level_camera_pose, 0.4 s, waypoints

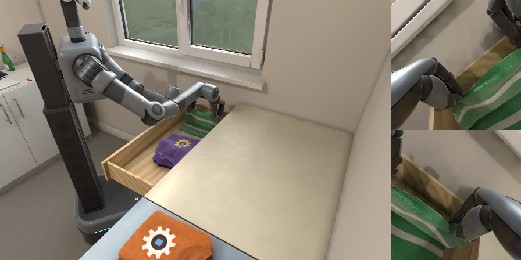R 106 783 1292, -1 100 0, 52 0 85, 0, tips 16 37 124, 24 51 125, 6 52 124, -13 47 121. L -33 783 1380, 16 96 22, -58 27 -77, 0, tips 11 -39 123, 24 -51 124, 6 -57 128, -13 -48 121. Base. Camera 911, -1 57 82, 100 2 0
R527696573499600500552500585000t500500500i500500500m500500500r500500500 L492696595516596522442527423000t500500500i500500500m500500500r500500500 B500500500

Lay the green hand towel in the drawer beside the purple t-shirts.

R519709560498600498553503585000t507539479i498475488m500487494r500501500 L484709583514597520442525422000t511460479i498520488m500519490r499500500
